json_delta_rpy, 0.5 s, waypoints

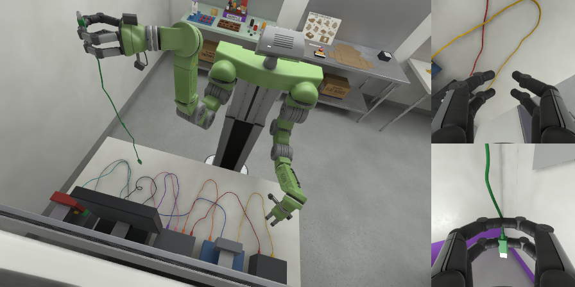R 489 -512 847, 42 -91 2, 91 42 0, 0, tips 19 -7 129, 18 4 130, -18 12 128, -18 -13 129. L 529 244 134, 3 4 -100, -77 64 0, 28, tips 19 22 146, 18 -22 146, -18 -22 146, -18 22 146. Base. Camera 893 -119 1124, -59 -2 -81, -23 96 14

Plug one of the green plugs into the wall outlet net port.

{"right": {"rotation": {"roll": 0.3, "pitch": 0.0, "yaw": 0.1}, "thumb": {"thumb_x": -1.2, "thumb_y": 21.7, "thumb_z": -17.5}, "index": {"index_x": 0.0, "index_y": -32.0, "index_z": -32.7}, "middle": {"middle_x": 0.0, "middle_y": -31.5, "middle_z": -26.7}, "ring": {"ring_x": 0.0, "ring_y": 32.7, "ring_z": -27.7}}, "left": {"position": {"x": -0.1, "y": -0.2, "z": 0.2}, "rotation": {"roll": 0.0, "pitch": -0.4, "yaw": -0.8}, "thumb": {"thumb_x": 0.0, "thumb_y": 0.1, "thumb_z": 0.0}, "index": {"index_x": 0.0, "index_y": 0.0, "index_z": 0.1}, "middle": {"middle_x": 0.0, "middle_y": -0.3, "middle_z": 0.1}, "ring": {"ring_x": 0.0, "ring_y": 0.5, "ring_z": 0.3}}, "base": {"forward": 0.0, "left": 0.6, "turn_left": 0.0}}
